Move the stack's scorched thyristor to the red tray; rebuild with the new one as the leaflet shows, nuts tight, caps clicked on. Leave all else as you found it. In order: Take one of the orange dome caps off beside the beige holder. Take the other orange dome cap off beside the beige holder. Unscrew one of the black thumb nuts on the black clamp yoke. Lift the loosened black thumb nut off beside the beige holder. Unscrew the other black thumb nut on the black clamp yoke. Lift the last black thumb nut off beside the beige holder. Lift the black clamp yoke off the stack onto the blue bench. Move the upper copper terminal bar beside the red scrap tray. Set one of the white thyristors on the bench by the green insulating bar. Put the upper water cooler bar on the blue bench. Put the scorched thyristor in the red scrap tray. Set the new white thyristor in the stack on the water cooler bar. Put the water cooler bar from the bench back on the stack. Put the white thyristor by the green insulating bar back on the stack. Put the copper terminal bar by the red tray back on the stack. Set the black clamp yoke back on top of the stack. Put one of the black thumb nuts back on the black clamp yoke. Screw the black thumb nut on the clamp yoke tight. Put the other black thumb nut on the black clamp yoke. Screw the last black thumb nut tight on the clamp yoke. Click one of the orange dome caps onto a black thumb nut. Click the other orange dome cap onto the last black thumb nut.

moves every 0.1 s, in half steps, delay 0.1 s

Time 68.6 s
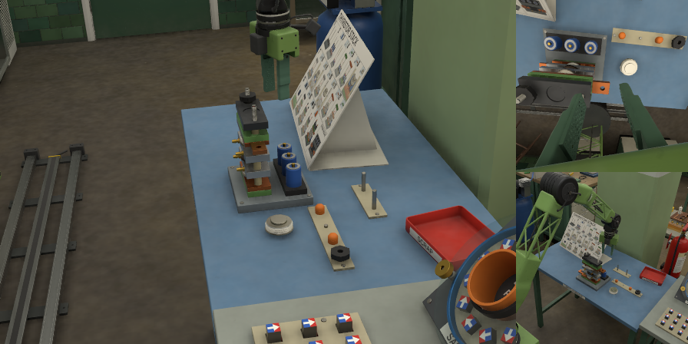C528 R501634589500600500543500410046e406505579

R454466593500538500500
R454482590500536500500
R457500585502532501500
R468526570502530501500
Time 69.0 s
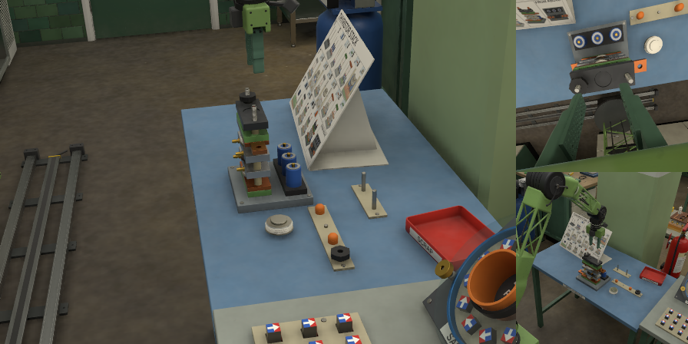C528 R491630608500600500517499402046e398501588

R475550549502528501500
R485568528502522501500
R495578511500514500500
R500570503500506500500
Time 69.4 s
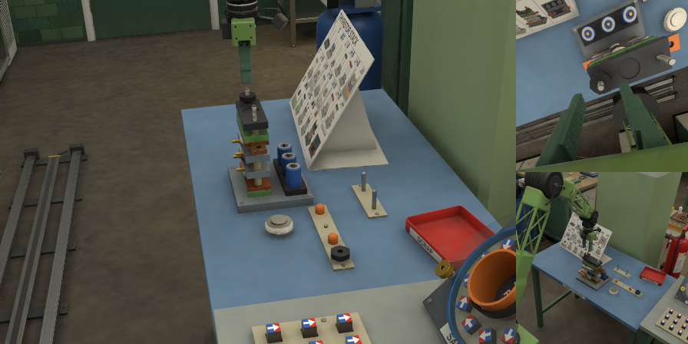C528 R487641615500600500502500400046e401503592

R500556500
R500534500
hold
R500502500
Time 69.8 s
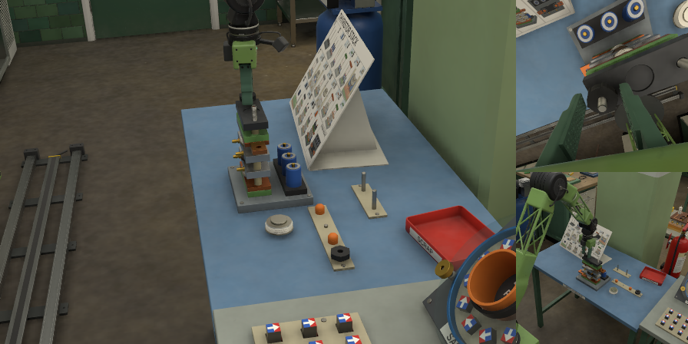C528 R487652616500600500500500400046e408507594

hold
hold
R500500500500500500460
R500500500500500500460
R500500500500500500460
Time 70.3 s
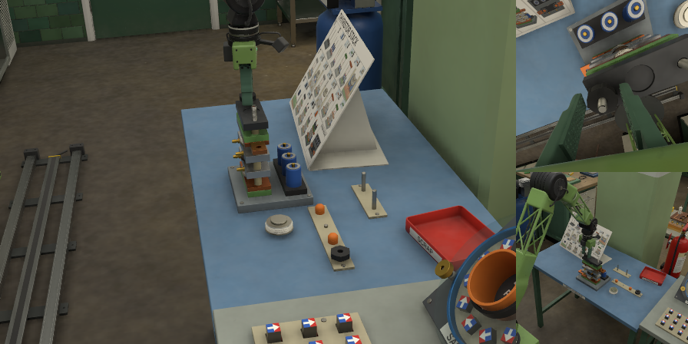C528 R488652616500600500500500400044e408508594

R500500500500500500461
hold
hold
R500500500500482500500
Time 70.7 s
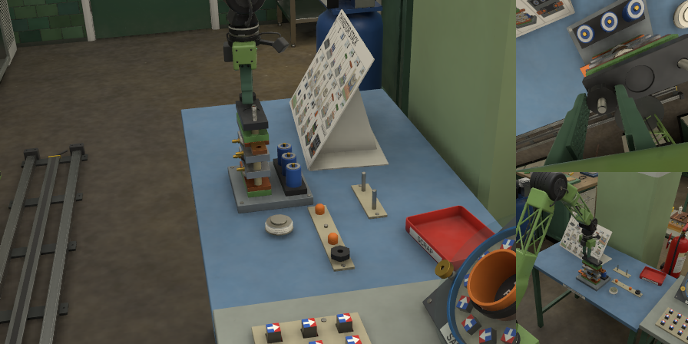C528 R488652616500600500500500400034e408508594

R500500500500448500500
R500500500500426500500
R500500500500418500500
R500500500500418500500
